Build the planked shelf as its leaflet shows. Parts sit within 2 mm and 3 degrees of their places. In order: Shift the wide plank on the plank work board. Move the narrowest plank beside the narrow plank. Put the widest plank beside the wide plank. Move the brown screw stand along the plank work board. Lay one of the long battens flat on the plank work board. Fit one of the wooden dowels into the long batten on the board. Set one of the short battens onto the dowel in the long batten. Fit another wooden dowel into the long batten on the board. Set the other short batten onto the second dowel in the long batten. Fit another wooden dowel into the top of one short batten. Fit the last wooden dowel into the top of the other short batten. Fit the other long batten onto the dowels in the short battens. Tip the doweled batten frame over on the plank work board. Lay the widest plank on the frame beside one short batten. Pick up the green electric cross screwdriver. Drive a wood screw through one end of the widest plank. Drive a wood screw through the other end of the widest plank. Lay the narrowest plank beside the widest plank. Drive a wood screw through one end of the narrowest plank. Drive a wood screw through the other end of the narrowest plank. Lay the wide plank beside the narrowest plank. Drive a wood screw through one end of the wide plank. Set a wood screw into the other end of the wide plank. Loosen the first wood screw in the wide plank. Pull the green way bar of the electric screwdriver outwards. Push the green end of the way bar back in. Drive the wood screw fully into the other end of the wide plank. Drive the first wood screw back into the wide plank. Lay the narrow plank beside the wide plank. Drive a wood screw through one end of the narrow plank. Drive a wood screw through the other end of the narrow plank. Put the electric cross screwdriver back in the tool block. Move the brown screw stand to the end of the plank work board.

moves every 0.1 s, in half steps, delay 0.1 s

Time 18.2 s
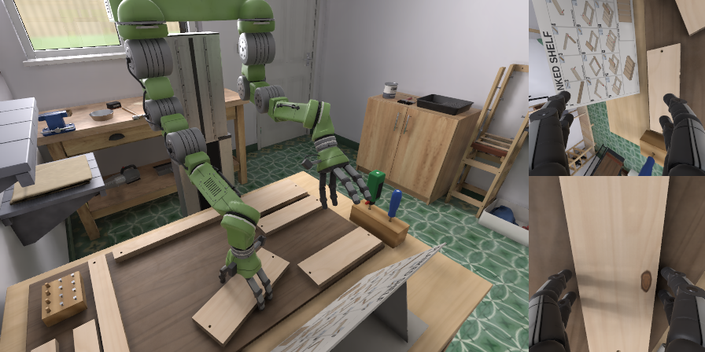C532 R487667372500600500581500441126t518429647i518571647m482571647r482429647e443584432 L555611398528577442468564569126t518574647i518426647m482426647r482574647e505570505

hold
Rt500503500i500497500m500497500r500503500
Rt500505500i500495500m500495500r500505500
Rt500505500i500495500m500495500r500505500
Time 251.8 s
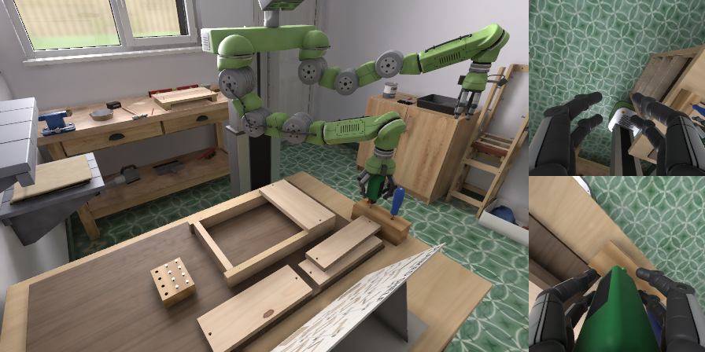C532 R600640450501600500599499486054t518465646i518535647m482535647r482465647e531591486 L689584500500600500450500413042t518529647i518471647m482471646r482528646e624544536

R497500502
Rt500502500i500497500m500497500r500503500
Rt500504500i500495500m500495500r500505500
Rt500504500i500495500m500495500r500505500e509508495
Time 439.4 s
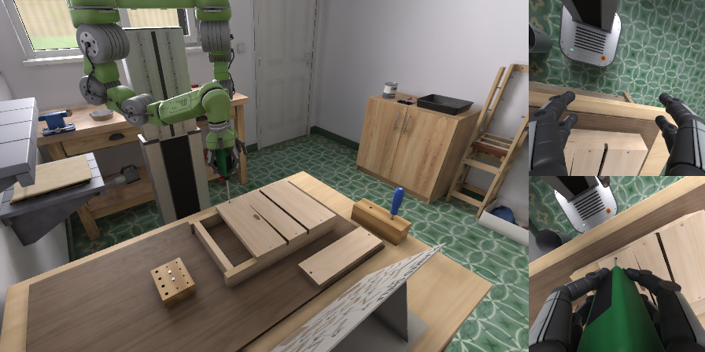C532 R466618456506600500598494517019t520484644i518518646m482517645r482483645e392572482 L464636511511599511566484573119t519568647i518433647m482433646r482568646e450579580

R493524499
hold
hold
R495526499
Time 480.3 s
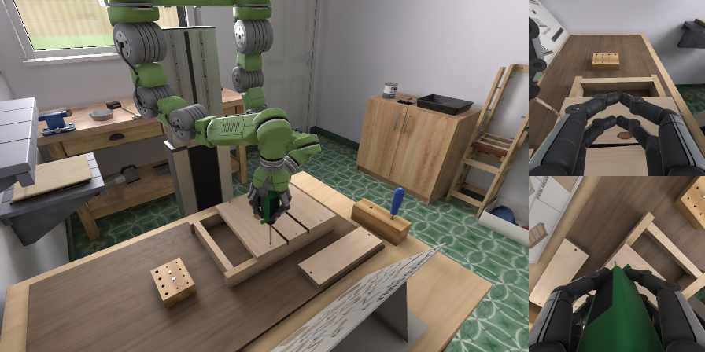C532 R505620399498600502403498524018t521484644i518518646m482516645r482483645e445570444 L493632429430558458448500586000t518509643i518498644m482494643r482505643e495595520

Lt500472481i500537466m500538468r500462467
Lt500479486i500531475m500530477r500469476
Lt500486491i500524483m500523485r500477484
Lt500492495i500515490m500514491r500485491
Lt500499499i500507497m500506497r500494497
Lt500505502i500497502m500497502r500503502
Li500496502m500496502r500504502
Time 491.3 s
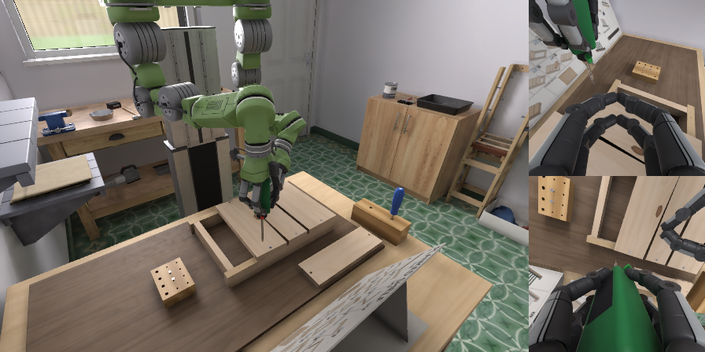C532 R499605387504600500564497577018t521484644i518518646m482516645r482483645e441553440 L500617417464561430412502547000t518506646i518494647m482494646r482506646e489593530

R494488490500530500500e502502492 L508478454494458506500t500497499e502498499
R497492495500516500500 L500500459495474503500
R497496499500506500500 L496516468
L495516482t500497498m500504498
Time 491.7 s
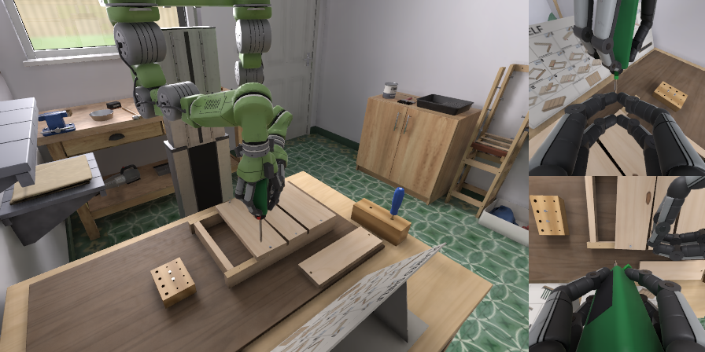C532 R498604385504600499580497560018t521484644i518518646m482516645r482483645e441553439 L502612407485558420402500519000t518506646i518494647m482494646r482506646e490593529

R498496504 L497506495
hold
hold
hold
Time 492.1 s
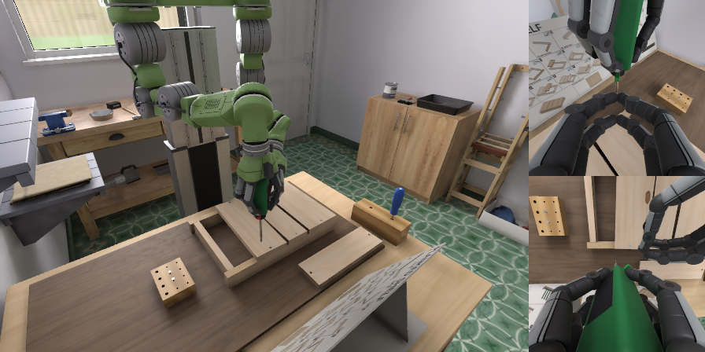C532 R498604385504600499580497559018t521484644i518518646m482516645r482483645e441553439 L502614404485558420402500518000t518507646i518494646m482494646r482506646e490593528

hold
R498496504 Lt500498499
Lm500503498
Lr500497498
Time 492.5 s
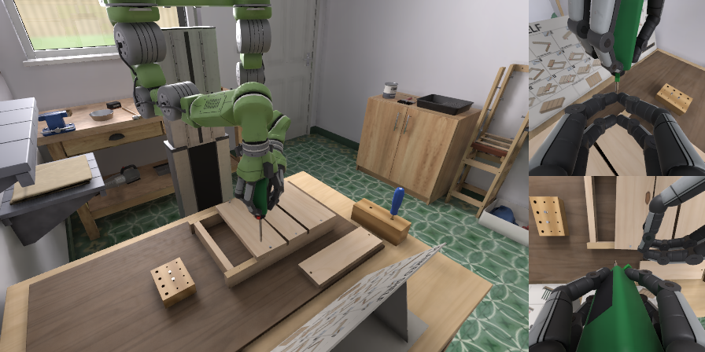C532 R498604385504600499580497560018t521484644i518518646m482516645r482483645e441553439 L502614405485558420402500518000t518507646i518494646m482494646r482506646e490593528

Li500503498
hold
R499496503
L497500495
L497500483500502500500
L495500475
L495500471500502500500
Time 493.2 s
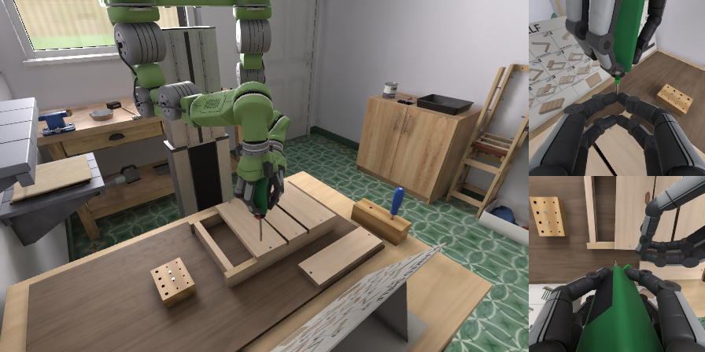C532 R498603385504600499580497560018t521484644i518518646m482516645r482483645e441553439 L502614403485558420402500518000t518507646i518494646m482493646r482506646e491593526

L494500473
L495498482
L496498489
L496498489t500484492i500522488m500522488r500478488
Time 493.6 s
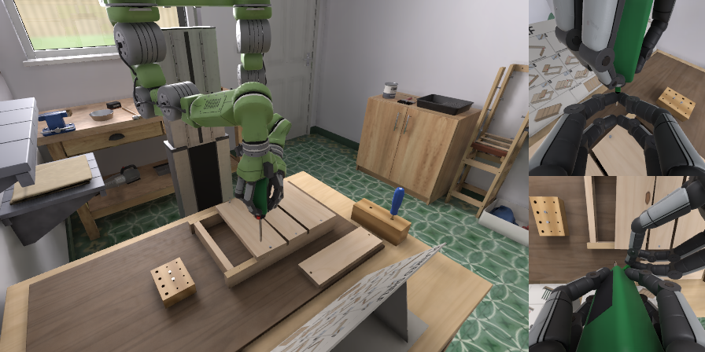C532 R498604385504600499580497560018t521484644i518518646m482516645r482483645e441553439 L501614398484558420402500519000t518507646i518494646m482493646r482506646e492593521

L497498490t500470480i500540469m500540469r500460469
Lt500464472i500547456m500546457r500454457
Lt500466473i500546457m500545458r500454458
Lt500469477i500543464m500542465r500458465
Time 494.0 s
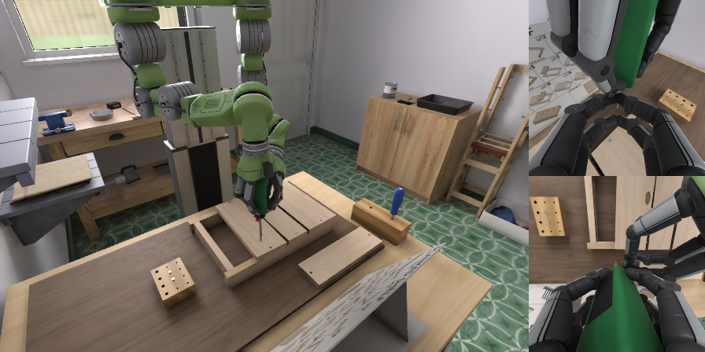C532 R498604385504600499580497560018t521484644i518518646m482516645r482483645e441553439 L500614396484558420402500519000t518504645i518495645m482496644r482505645e492593520

Lt500474483i500538473m500536474r500464474
L500498512t500477486i500534477m500532478r500468478
L504498532t500492494i500516490m500514491r500485491
L506500547t500512500i500492499m500491500r500509500
Re501496497 L508500551t500518502i500482502m500482502r500518502e491508540
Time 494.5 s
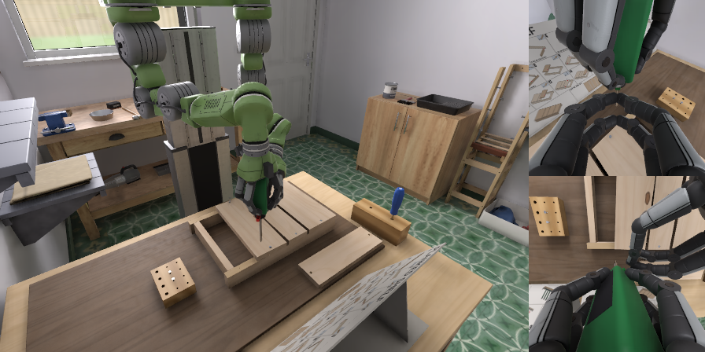C532 R498604385504600500580497560018t521484644i518518646m482516645r482483645e441553439 L501614399484558420402500519000t518506645i518495645m482494645r482505645e492593522

L506498538
L502500520i500488502
hold
Lr500502500
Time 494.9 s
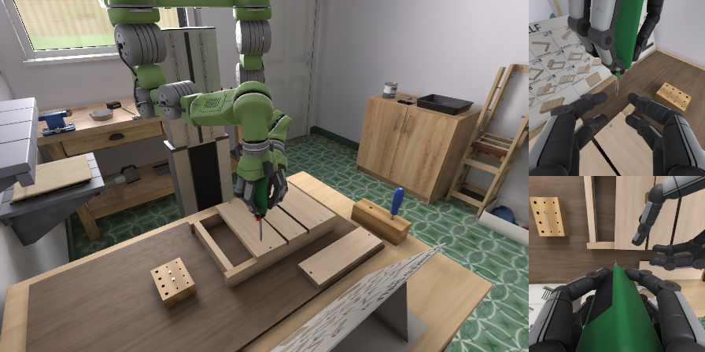C532 R498603385504600499580497560018t521484644i518518646m482516645r482483645e441552439 L502614405484558420402500519028t518522647i518478647m482478647r482522647e490594528

hold
L499498503 B500496500
B501485500
B501470500
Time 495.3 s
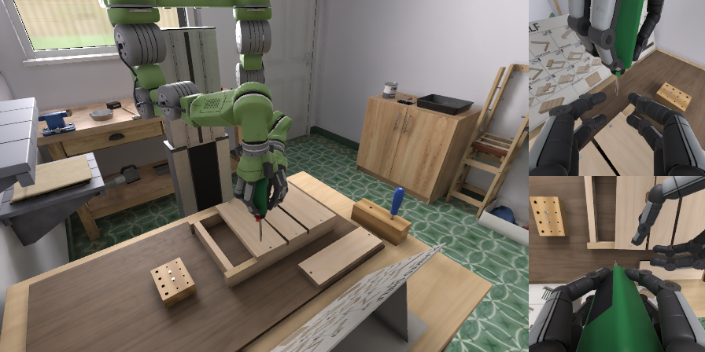C532 R498604385504600499580497560018t521484644i518518646m482516645r482483645e441552439 L502614405484558420402500519029t518523647i518477647m482477647r482523647e490594528

B501459500
B501457500
B501465500
B500480500
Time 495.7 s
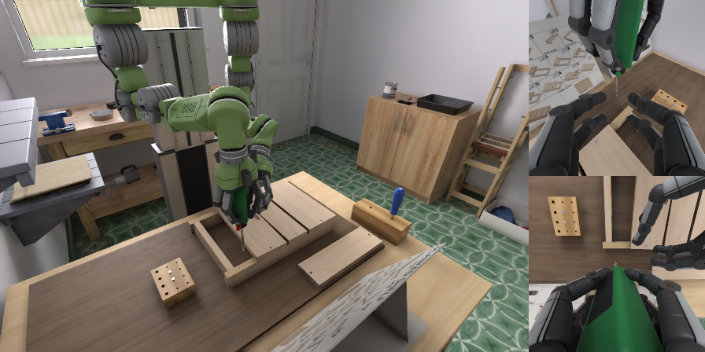C532 R484604375504600500580497560018t521484644i518518646m482516645r482483645e429552431 L488614395484558420402500519029t518523647i518477647m482477647r482523647e479594519

hold
hold
hold
hold
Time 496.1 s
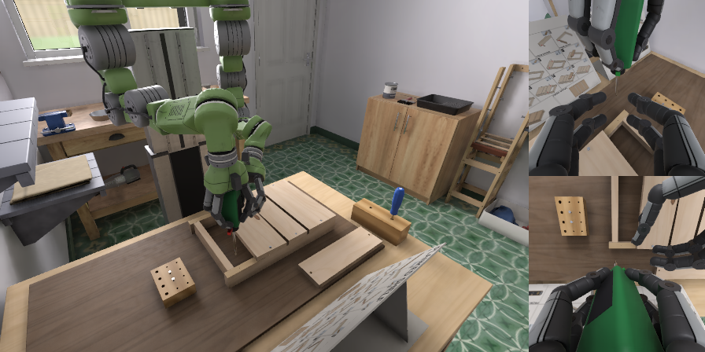C532 R483603374504600499580497560018t521484644i518518646m482516645r482483645e426552428 L487614394484558420402500519029t518523647i518477647m482477647r482523647e474594517

hold
hold
hold
hold
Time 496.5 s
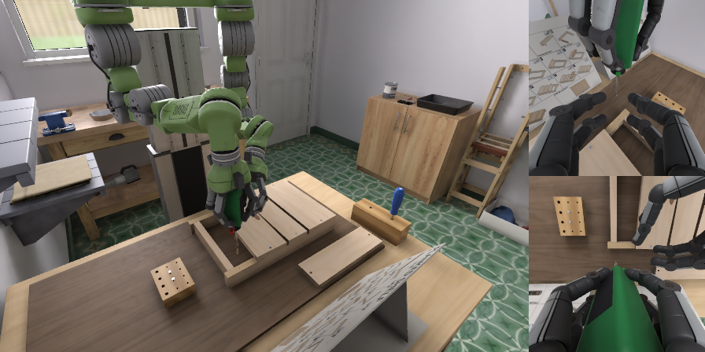C532 R482604373504600500580497560018t521484644i518518646m482516645r482483645e426552428 L486614394484558420402500519029t518523647i518477647m482477647r482523647e475594517

hold
hold
L523504512500498500500
L542510517500494500500
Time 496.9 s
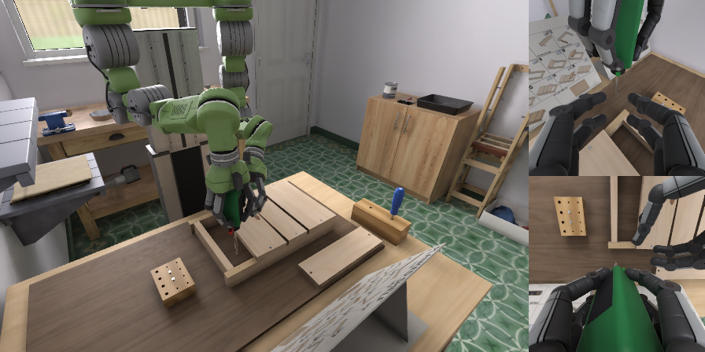C532 R483603374504600499580497560018t521484644i518518646m482516645r482483645e425552428 L487614394484558420402500519029t518523647i518477647m482477647r482523647e475594516

L565518525498486501500
R495498503 L584522530498478501500
R499498523 L599526536499472503500
R505500553e491522528 L603528540499468503500e496500505
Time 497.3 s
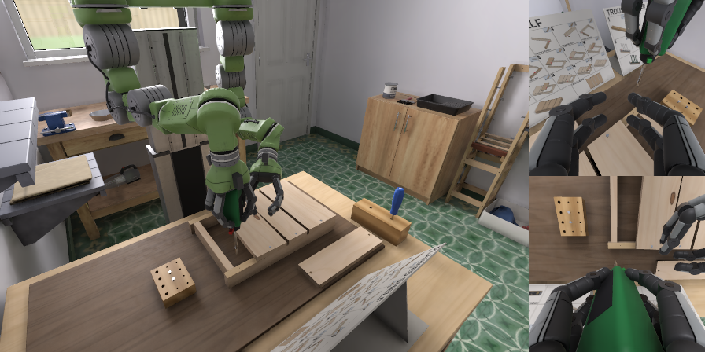C532 R482604374504600500580497560018t521484644i518518646m482516645r482483645e425552428 L502618399493557418400499508029t518523647i518477647m482477647r482523647e474595519

R505500585499502498500 L606530541500466500500e493506504
R499504607498504497500 L602532538501466497500
R493504621499504494500 L594530532502470496500
R489506626499504494500 L580526528502476496500
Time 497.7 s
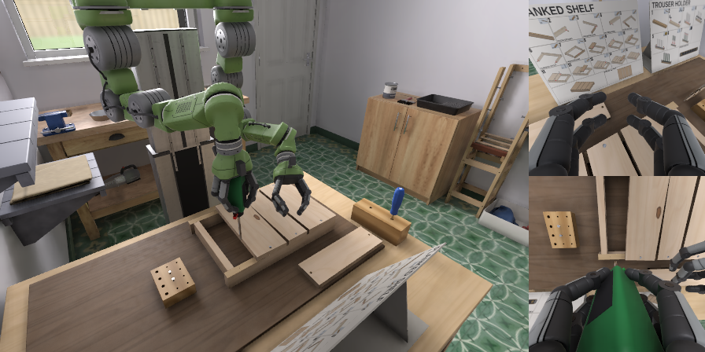C532 R484605391506600498581496558018t521484644i518518646m482516645r482483645e421557437 L524625406510557419401498486029t518523647i518477647m482477647r482523647e472596520

R489510626499506494500 L563520522501484497500
R491514622501506493500 L547514514501490497500
R497518624501504495500 L526508506
R501520624501502497500 L508502502
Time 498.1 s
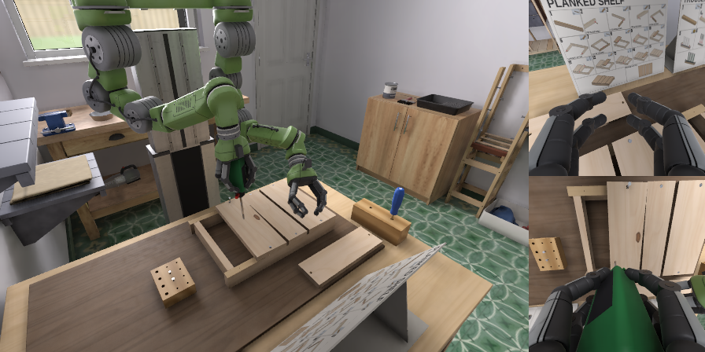C532 R482607417512599496583493555018t521484644i518518646m482516645r482483645e410566451 L536629410519558421403500477029t518523647i518477647m482477647r482523647e473596518

R497518624501500502500
R484514622503496505500
R467510616505494509500
R451506604506494510500
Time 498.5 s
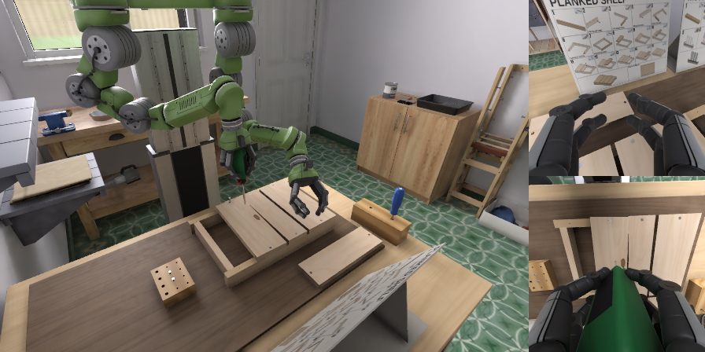C532 R481611441510599496582494556018t521484644i518518646m482516645r482483645e402569457 L537629410519558421403500476029t518523647i518477647m482477647r482523647e473596517

R441502582506494510500 L498498501
R442504560505494509500
R459514537
R479522519502498503500
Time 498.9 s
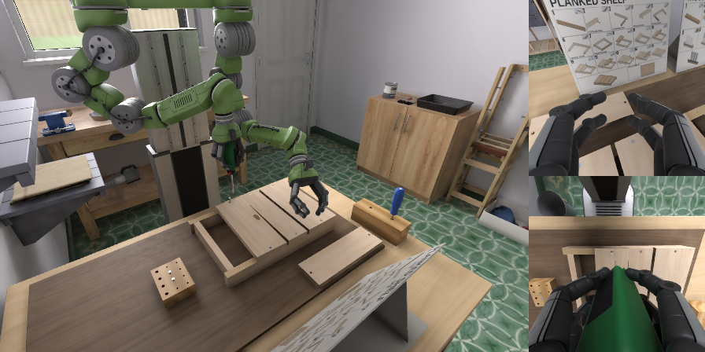C532 R470612457504600499580497559018t521484644i518518646m482516645r482483645e394570459 L537629410519558421403500476029t518523647i518477647m482477647r482523647e473596517

R491518508
hold
hold
hold
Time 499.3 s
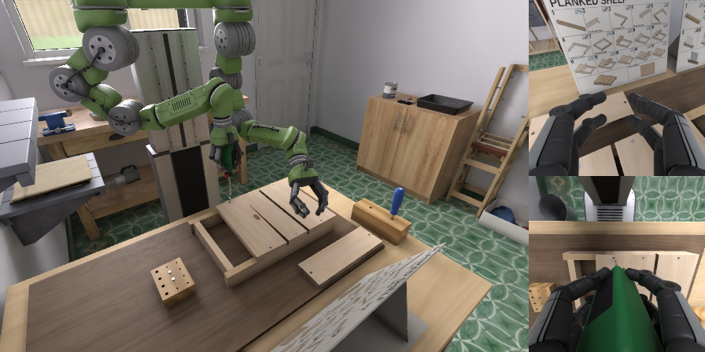C532 R469615458503600500580497560018t521484644i518518646m482516645r482483645e392571459 L537629410519558421403500476029t518523647i518477647m482477647r482523647e473596517

hold
hold
R497498499 L497498502
R497498499 L496498500
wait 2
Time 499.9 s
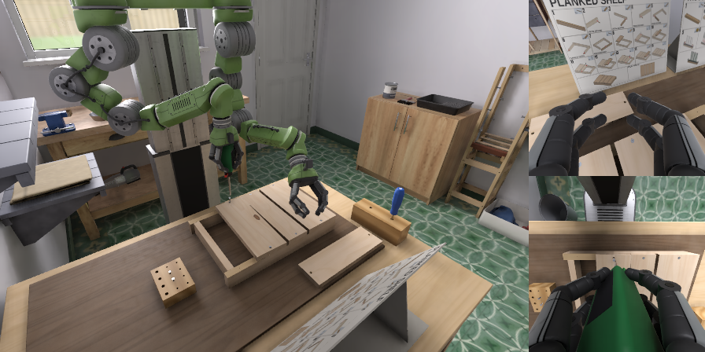C532 R468615458503600500580497560018t521484644i518518646m482516645r482483645e392571459 L537629410519558421403500476029t518523647i518477647m482477647r482523647e473596517

hold
R495502499 Le498486501
R493508495
R495512496e496514500 Le500490500
R497514499e500522500 Le500498500
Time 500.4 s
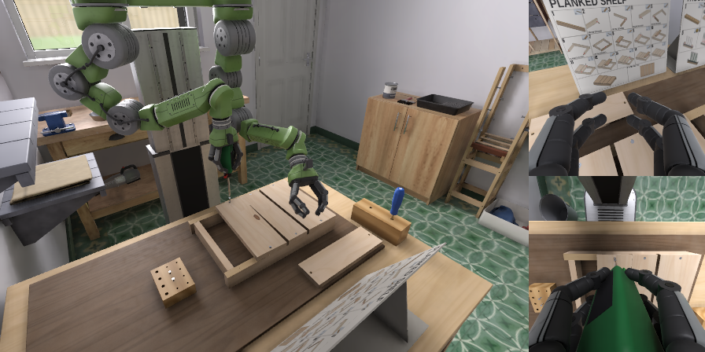C532 R468616457503600500580497560018t521484644i518518646m482516645r482483645e391571459 L537629410519558421403500476029t518523647i518477647m482477647r482523647e473594517

hold
hold
R496502500
R495502499
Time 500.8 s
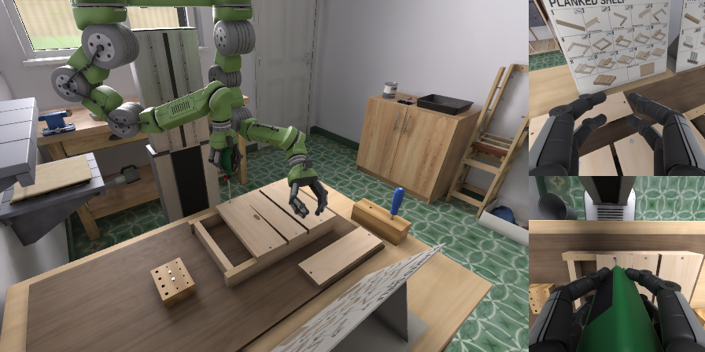C532 R468618457504600500580497560018t521484644i518518646m482516645r482483645e391573459 L536629410519558421403500476029t518523647i518477647m482477647r482523647e473594517

R494502497e498512501 Le500498500
R492502498e498516501 Le500496500
R492502498e496510500
R492502498
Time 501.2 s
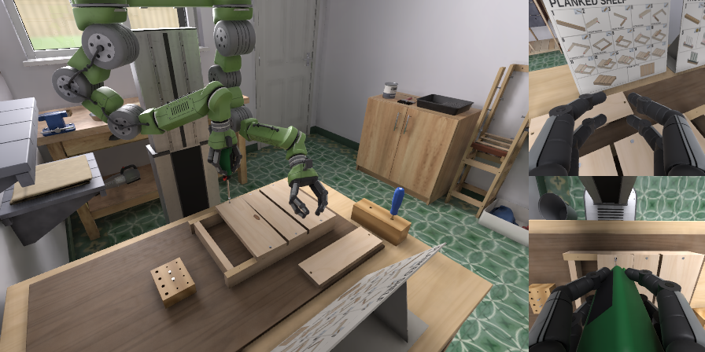C532 R467618456504600500580497560018t521484644i518518646m482516645r482483645e390575459 L536629410519558421403500476029t518523647i518477647m482477647r482523647e473594517

R492502498
R492502498
R492502498
R494502497
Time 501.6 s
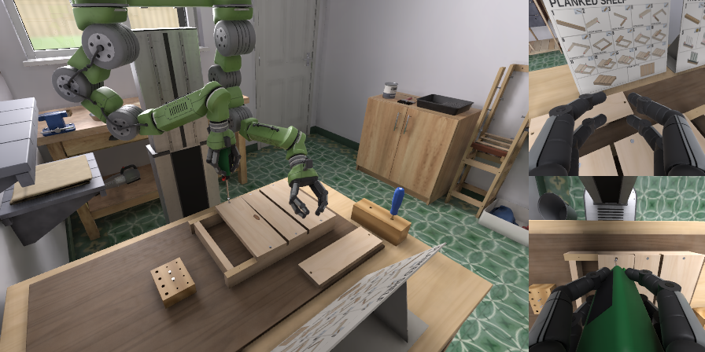C532 R466618456504600500580497560018t521484644i518518646m482516645r482483645e389575459 L537629410519558421403500476029t518523647i518477647m482477647r482523647e473594517

R494498497
hold
hold
hold
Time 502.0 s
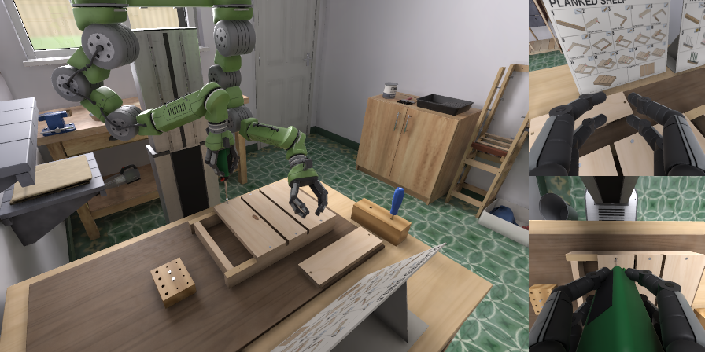C532 R465618455504600500580497560018t521484644i518518646m482516645r482483645e388575459 L536629410519558421403500476029t518523647i518477647m482477647r482523647e473594517

hold
R497498499
R496498500
hold
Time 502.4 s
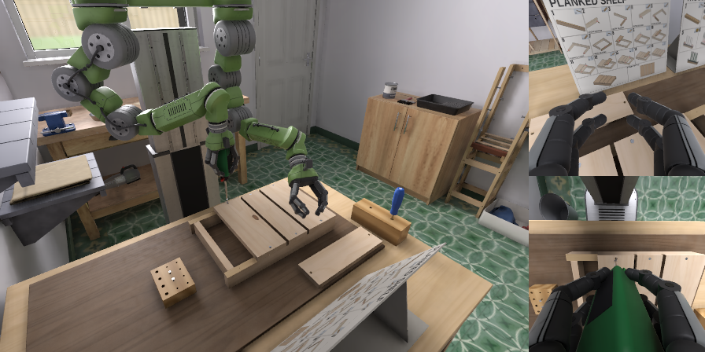C532 R465618455504600500580497560018t521484644i518518646m482516645r482483645e389575459 L537629410519558421403500476029t518523647i518477647m482477647r482523647e473594517

hold
hold
R501500502
hold
R499500503
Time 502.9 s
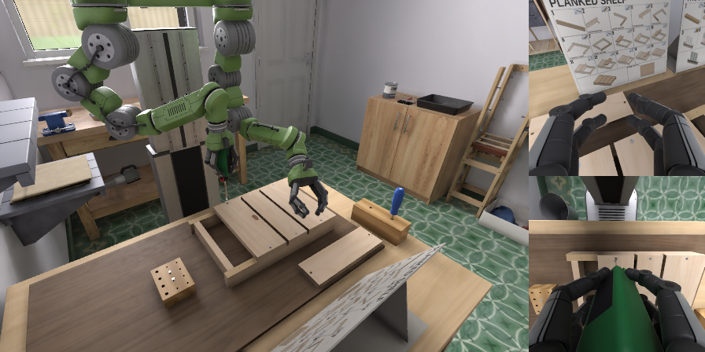C532 R465618455504600500580497560018t521484644i518518646m482516645r482483645e388575459 L536629410519558421403500476029t518523647i518477647m482477647r482523647e473594517

R499500503
hold
hold
hold
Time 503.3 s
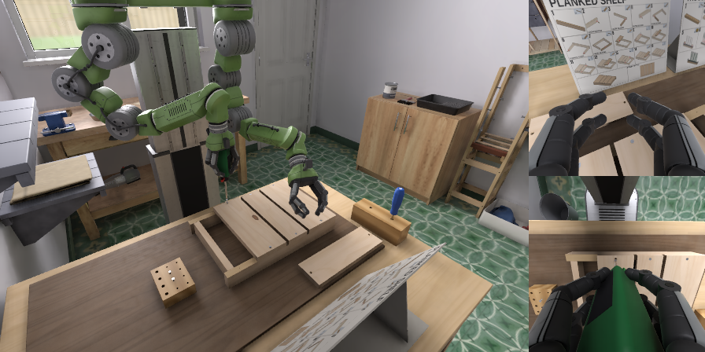C532 R465619455503600500580498560018t521484644i518518646m482516645r482483645e389575459 L536629410519558421403500476029t518523647i518477647m482477647r482523647e473594517

hold
R498500501
R498506501
R498512501
